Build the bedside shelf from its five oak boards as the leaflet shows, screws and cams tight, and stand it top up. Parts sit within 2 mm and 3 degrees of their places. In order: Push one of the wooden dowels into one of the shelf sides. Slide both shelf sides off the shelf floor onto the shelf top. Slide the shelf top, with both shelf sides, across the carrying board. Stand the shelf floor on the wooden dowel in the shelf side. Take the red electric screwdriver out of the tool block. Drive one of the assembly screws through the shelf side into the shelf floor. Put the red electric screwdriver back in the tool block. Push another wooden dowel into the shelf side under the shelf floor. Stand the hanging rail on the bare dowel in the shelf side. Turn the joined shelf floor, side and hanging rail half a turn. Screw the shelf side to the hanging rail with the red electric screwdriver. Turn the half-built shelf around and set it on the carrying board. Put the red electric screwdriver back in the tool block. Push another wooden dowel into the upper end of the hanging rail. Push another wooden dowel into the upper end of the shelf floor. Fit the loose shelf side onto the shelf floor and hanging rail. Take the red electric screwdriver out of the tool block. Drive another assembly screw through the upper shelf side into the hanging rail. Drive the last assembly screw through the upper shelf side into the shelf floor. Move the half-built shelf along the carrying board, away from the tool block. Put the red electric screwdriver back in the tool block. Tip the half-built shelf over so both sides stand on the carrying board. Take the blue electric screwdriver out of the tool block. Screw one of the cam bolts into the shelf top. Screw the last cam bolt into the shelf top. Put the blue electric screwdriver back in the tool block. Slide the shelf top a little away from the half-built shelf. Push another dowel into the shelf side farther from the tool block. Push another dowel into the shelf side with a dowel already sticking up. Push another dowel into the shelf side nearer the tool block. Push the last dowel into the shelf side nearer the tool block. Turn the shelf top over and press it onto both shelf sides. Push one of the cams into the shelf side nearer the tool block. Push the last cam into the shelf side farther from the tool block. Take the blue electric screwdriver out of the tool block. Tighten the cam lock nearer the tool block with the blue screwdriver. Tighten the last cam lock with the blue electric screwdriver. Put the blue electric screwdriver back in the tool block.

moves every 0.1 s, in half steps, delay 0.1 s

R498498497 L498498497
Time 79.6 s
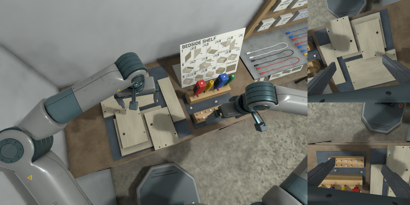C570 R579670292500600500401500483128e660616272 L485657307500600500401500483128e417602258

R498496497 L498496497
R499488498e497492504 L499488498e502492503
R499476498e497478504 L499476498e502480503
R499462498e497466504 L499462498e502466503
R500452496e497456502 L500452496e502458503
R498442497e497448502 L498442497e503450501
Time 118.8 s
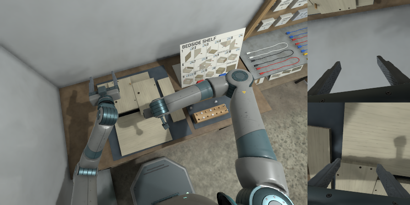C570 R503720314494598520405500470100e588641321 L435673352472534590405500470100e419702234

R486504487501492511460 L508516514500502496500
R472508475501482522460 L520534535501504493500
R454514459503468537469 L536560560501508486500
R437518446508458546500 L547582579498514480500
R423516438515450551500 L553604590487524477500
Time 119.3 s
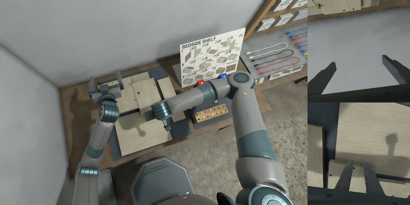C570 R497722309477595519410486458029e594647318 L439680359476536590404505473128e423703235

R413512432521446550500e533566470 L553616590474532478500e489464545
R408506430529446548500e518568471 L544618574455534482500
R404500428535446547500e502568471 L534616552440528490500
R407494424542448543500 L521612534431510500500
R411488424548450540500 L515606519433490508500
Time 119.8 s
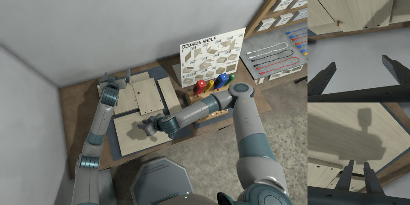C570 R478724295438577518442471424029e597662312 L448706376499562579401513489128e423691250

R422482427553454537500 L508588509447474512500
R435478429556456535500 L499566503466468512500
R456476431562462532500e504572454 L496538500483476510500
R479478434565470530500e521572447 L496516497494488506500
R514482435570478527500e542574433
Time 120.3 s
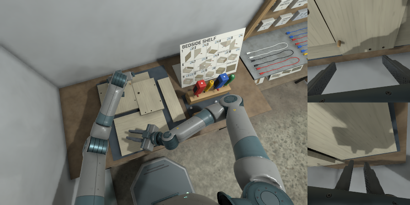C570 R464720280415550519476498403029e596678303 L449722379484582555404501471128e435683262

R546490435572486522500e563572421 L500498496
R584502432573496512500e582566410
R609512432573502503500e590556403
R621524434572508494500e590546403
R621534441572512485500e579538407
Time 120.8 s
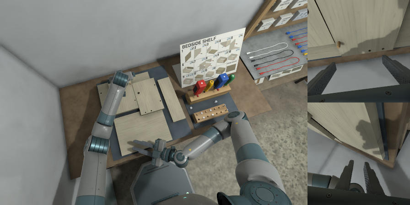C570 R478720266410527533482547413029e613691284 L449722379483582555404500470128e435684262

R606538456572514480500e559534417
R588540469572514478500e539530427
R568540482573516475500e518532439
R553538493573516475500e503532448
R540536498570518474500e490534453
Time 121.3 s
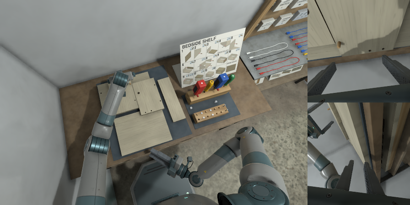C570 R499729259417516554486587453029e622698269 L449722379483582555404500470128e435683262

R532532500567516476500e485534458
R523526501559516478500e483530466
R517520502546512483500
R510512501528508489500
hold
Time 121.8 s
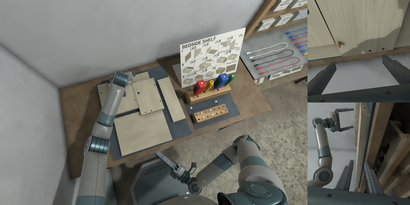C570 R505735259425501566499600497029e619704261 L449722379483582555404500470128e435683262

hold
hold
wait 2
R496498497 L496498497
hold
R496498497
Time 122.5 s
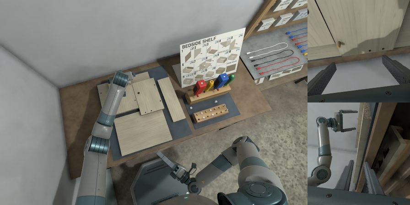C570 R506736259426500567500600500029e619705261 L449722379483582555404500470128e435683262

hold
hold
hold
L495514507
R502500499500502500500 L492532518
L491548528
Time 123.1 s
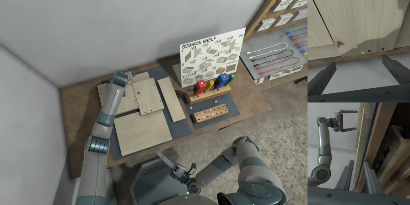C570 R505736259426500567500600500029e618705261 L448725380483582555404500470128e436683263

L493550529
L495542516
L501532497
L507518468
L514512444500498500500
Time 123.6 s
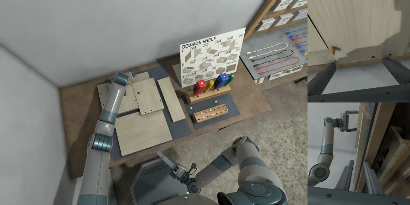C570 R506736260426500567500600500029e619705261 L448733384483581556404500470128e439683263

L523512418
L526512412e480552449
L524512416
L524514420
L523514423493500499500
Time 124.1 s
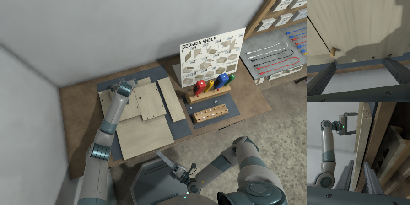C570 R506736260426500567500600500029e618705261 L452732369482580557405501469128e434694252

L522514428
L518514435
L517514440
L513514454
R499498498500500500472
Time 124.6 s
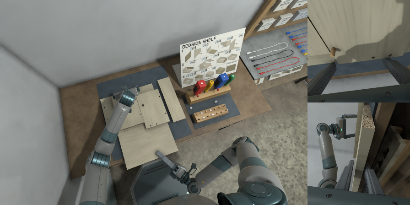C570 R506736260426500567500600500029e618705261 L456732358482580557405501468128e433700245

hold
hold
hold
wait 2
R507498484
R516498468
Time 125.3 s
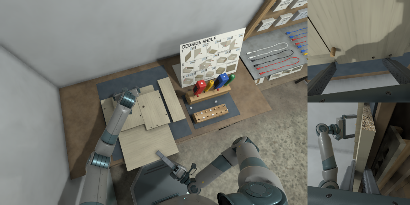C570 R506736259426500567500600500018e619705260 L456732357482580557405501468128e433700245

R524498450
R528498440e512506473
R530498439
R530498439
R529498445
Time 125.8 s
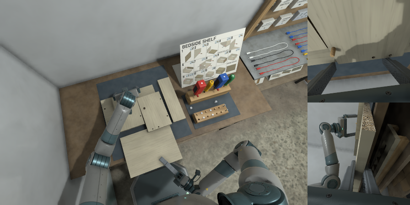C570 R512736249426500567500600500018e622706254 L456732357482580557405501468128e433700245

R525494451
R524474468
R523450487e527482508
R527422503e536470519
R531404515503500510500e539464524
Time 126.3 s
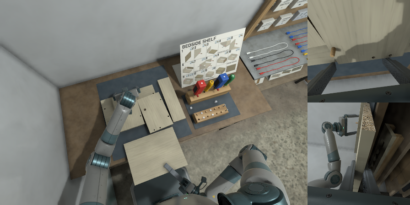C570 R518730243426504567503600497018e627704252 L456732357482580557405501468128e433700245

R544404533497504523500e545456527
R553414553488508536500
R559430568482510549500
R556440574480510557500 L502514483
R551446570480508562500e524460535 L505514465
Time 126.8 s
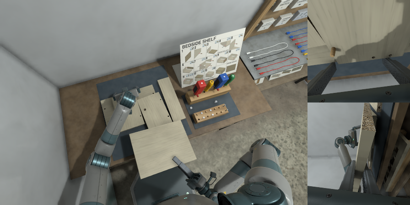C570 R529713254430495571477596485018e638693258 L456732357482580557405501468128e433700245

R544444567482506563500e515466535 L510514440
R538444559484500562500e511468535 L512514411
R532444558485496563500e511466535 L512514395
R530446554487490562500e511464535 L513514389
R529450552487486562500e511462535 L514514391
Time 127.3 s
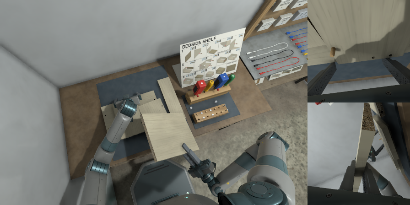C570 R538702268437476573437572470018e642685265 L459733342482580557405501468128e430706234

R530454550485480559500e518458529 L515514400
R531456547483476560500e526458513 L516512406
R531460538481474556500 L516512415
R531462531481472556500 L516512422
R528466521479472553500 L516512431e494514469
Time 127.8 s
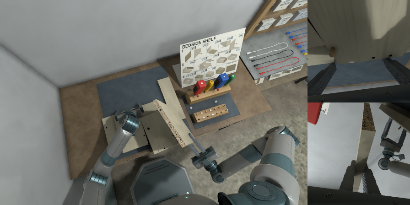C570 R545694278438460568421533448018e647675269 L462733325482580557405502468128e429712222

R523468517483472551500 L517512436
R518474511483478544500e505490504 L516512438
R514478504488482536500e507498492 L515512441
R509484500495490524500 L511512455
hold
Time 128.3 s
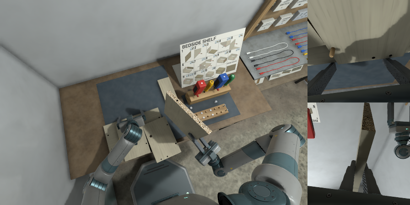C570 R549690281440452564426501433018e649673269 L465733314482580557405502468128e429714216

hold
R497494499505500504500
hold
hold
hold
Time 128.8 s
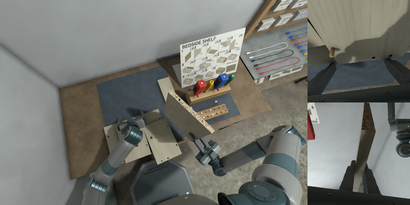C570 R549690281441451564426500432018e649673269 L466733314482581556405502468128e429715216

R498492497505500504500
hold
R497490495
hold
R498490497
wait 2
L500494491
L499474494
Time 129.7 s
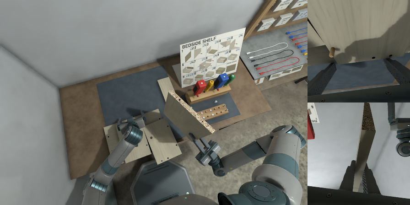C570 R549689281441451564426500432018e649673269 L466733314482581556405502468128e429715216

L500446496
L498420497
L498420497498502501500
L497432499
R498494497 L499458498
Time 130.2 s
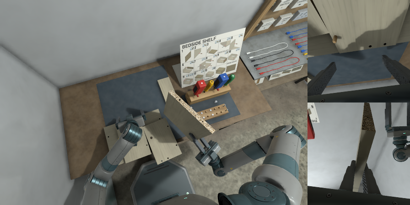C570 R549689281441451564426500432018e649673269 L466721313482582555405500469128e430712224

hold
hold
hold
hold
hold
R499484498e501488502 L499490498e495488503
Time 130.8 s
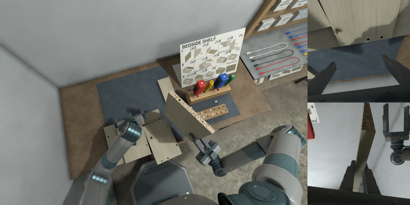C570 R549689281441451564426500432018e649673269 L466717313482582555405500469128e430711226

R499468498e501472502 L498474497e495472503
R498448497e501454502 L498454497e496456505
R498436497506500506500e502446503 L498440497e501446506
R498430497e502440503 L498434497e502442508
R498430497e502440503 L499434498e502442508
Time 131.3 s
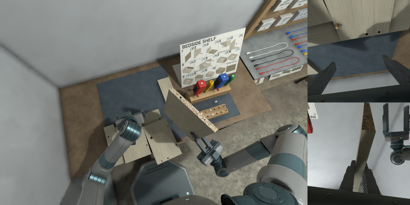C570 R549680281441450563427500432018e650664268 L466707313482582555405500469128e430702227

R498434497e500440504 L499438498e500444504
R498442497e497444506 L499446498e500446500
R498456497e492454507 L498460497e498452492
Re494474506
R496486497
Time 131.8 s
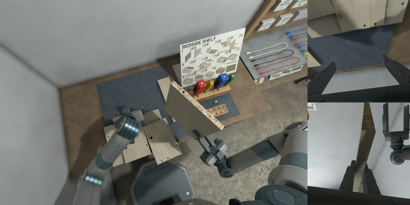C570 R549670281441450563427500432018e649653269 L466697313482582555405500469128e430691226

R496492497
hold
hold
hold
hold
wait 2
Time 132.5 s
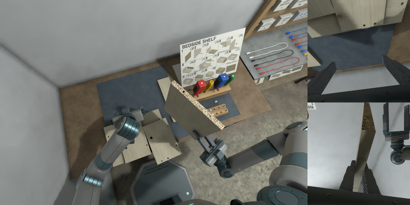C570 R549669281441450564427500432018e649653269 L466697313482582555405500469128e430691226

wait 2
R485498511 L498474505509498488460
R470504524 L498448513518496474460
R449510545 L496412525531494457460
R434516558e454526540 L495388532538496444460
R425520567e445528545 L496364537539498434471
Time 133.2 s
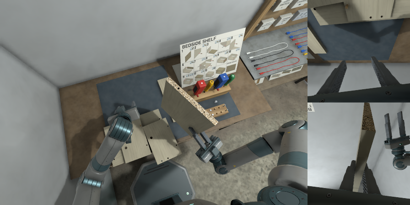C570 R542672288441450564427500432018e644656272 L465685318498575566408525469048e429692223

R425520567e442526544 L498350538537502431500
R436516557e448522538 L504344532528510431500
R449512545e458516528 L512342525519520436500e488472548
R471504526e476508518 L523342512507532443500e479450581
Re487502510 L538346502497544454500e467426604
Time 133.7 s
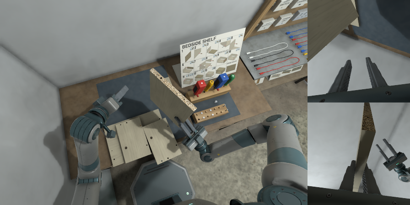C570 R529677300441450563427500432018e634661279 L467652325537553576430570484040e427688230

R495494498 L554352486484554468500e427390615
R498492497 L566360474479560482500e403356617
L575370462474560499500e400332616
L581380457476554511500e423316612
L587390455477542524500e468314614
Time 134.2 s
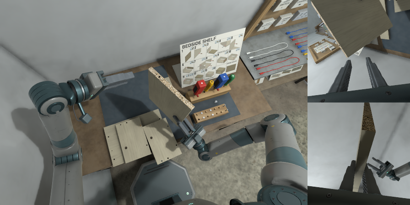C570 R528677300441450564427500432018e633662279 L482622321569557545436577500040e410657256

L592402460480528534500
L603420467478512542500
L613440476475496546500e584324600
L615470484472478552500e585312581
L609494489471462555500e584298560
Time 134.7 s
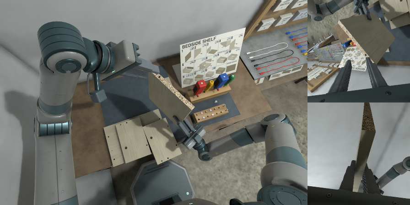C570 R529677300441450564427500432018e633661279 L505607315550582526416554492040e421617279

L583520497474450556500e576304537
L552538503480442555500e577320519
L517552509486438552500e565344502
L488560511493436550500e562366492
L472552511496444541500e553392488
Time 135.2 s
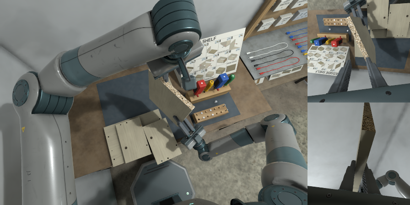C570 R529677300441450564427500432018e633662279 L516615316501597522415512449040e437578284

L470540508500454532500e544422489
L477522504499472519500e528456493
L487510498500486509500
hold
hold
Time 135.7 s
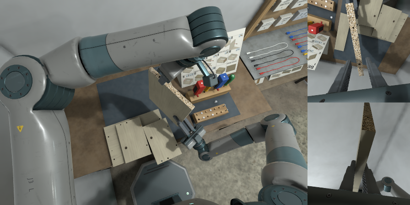C570 R529677300441450564427500432018e633661279 L512621318481596519427499432040e444568282

hold
hold
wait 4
R500492496 L495520498e497498499
L490540503e492498498
L488556507e487510501
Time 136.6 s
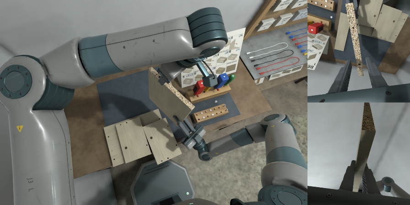C570 R529677300441450564427500432018e633661279 L512623318481596519427499432040e443567282

L487562510502502499500e487526505
L487562510
L487558510
L489552509
L490546506
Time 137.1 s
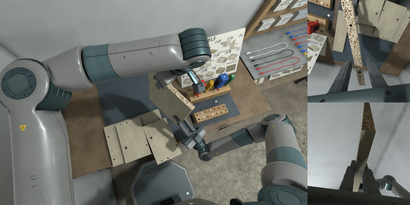C570 R529677300441450564427500432018e633661279 L509636321482596520426500432040e440573283

L492532502
hold
hold
hold
L498496497500500500460
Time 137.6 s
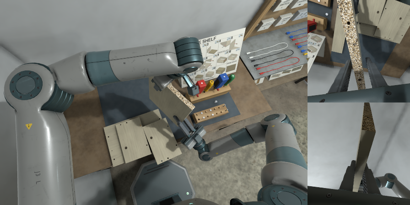C570 R529677300441450564427500432018e633661279 L508642322482596520426500432040e439576284

hold
hold
L500498496
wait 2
R498496497500498500532
hold
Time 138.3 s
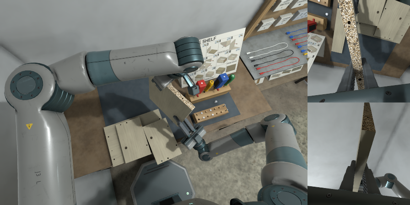C570 R529677300441450564426500432019e634661279 L508642322481596520426500432018e440576284

hold
hold
hold
hold
R508500486
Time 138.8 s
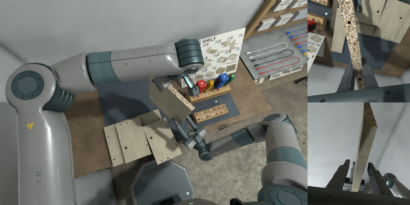C570 R529677300441450563427500432050e634661279 L508643322481596521426500432018e440576284

R524500470
R544500448
R559498430e538490469
R565500420503502496500e540488466
R564500418507504492500
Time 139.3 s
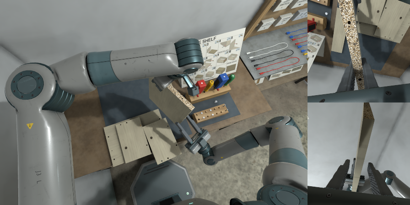C570 R537677291441450563427500432050e640660274 L508643322481596521426500432018e440576284

R540506429518508479500
R504512450533514461500
R472518470545518445500
R456522479551520435500e503494501
R453524483553518431500
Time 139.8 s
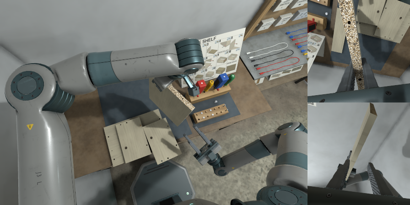C570 R541680280434454559425532442050e645659269 L508642322481596521426500432018e440576284

R454524484552518429500
R455526486552516429500
R458528487551516428500
R459528489552514429500e510488501
R458530491554512428500e505490504
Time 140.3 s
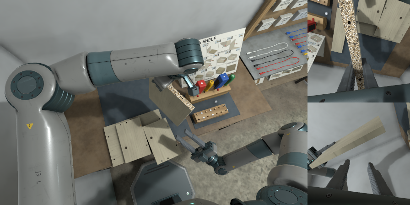C570 R531686277421471554452584475050e647656268 L508643322481596521426500432018e440576284

R458530494556510432500e501494506
R460532495557508431500e499498503
R461534497559506434500e496502505
R464534497562504435500e491506505
R465536499562502435500e488508507
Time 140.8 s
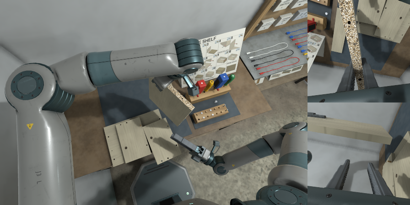C570 R523693277415490552500598518050e647656269 L508643322481596521426500432018e440576284

R465536499563500437500e486508508
R468536500563498437500e485508511
R470534501562496435500e486506512
R472530500561494433500e486504515
R474526499558490433500e484500520
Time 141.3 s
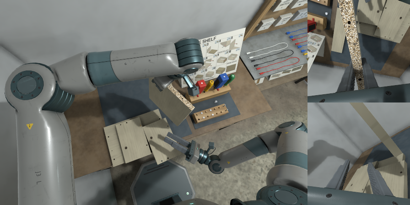C570 R517701277414505551538573557050e644658270 L508643322481596521426500432018e440576284

R479524496556488432500e482498526
R484522495553486431500e477494533
R488516495547486437500e475494537
R490510494539486446500
R494506494527490462500 L489496492499504498500
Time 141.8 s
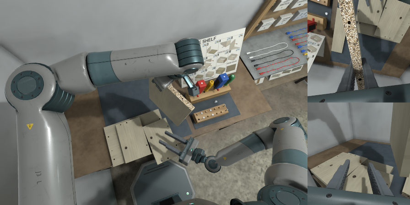C570 R512707278418529550555514582050e638658277 L508642322481596521426500432018e440576284

L473502485499514498500
L451510470497526499500
R496498497501498497500 L431516451497536499500
R496498497 L420522431496538500500
L417526414496536500500e394514466
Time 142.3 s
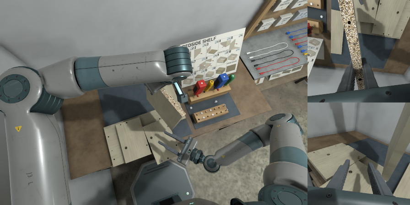C570 R512707277420534550553500585050e637658279 L500645317485596524416500446018e424579280

L416532400493532504500
L421542393486534512500
L437548400481530515500
L450550416479526516500
L465542435478522517500
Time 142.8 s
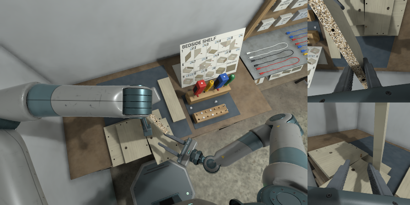C570 R512709275420537548552502585049e637658278 L485650301495594534409510459028e403583271

L479534454
L489524467476518518500
hold
hold
L497518474
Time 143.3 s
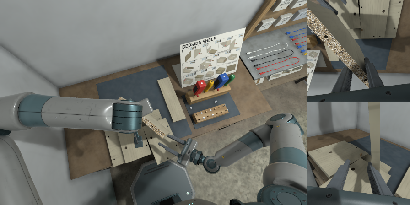C570 R512709275420537548553502585049e637658278 L482653297496594534409511460032e400585269

L498516476478516517500
R497484511 L496516477478510515500
R496486509 L497514479481504511500
L498512480482500508500
R494488506 L499508482485498506500
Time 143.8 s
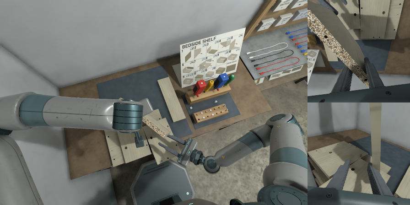C570 R512709275420536549553502585049e637658278 L482654297495594533411511456032e401586270

R496490505504500500500 L499506487488496502500
R495490503 L498504488491494500500
R497490502 L496504489494492501500
R497492499503500501500 L497502490494490501500
L498500492495488503500
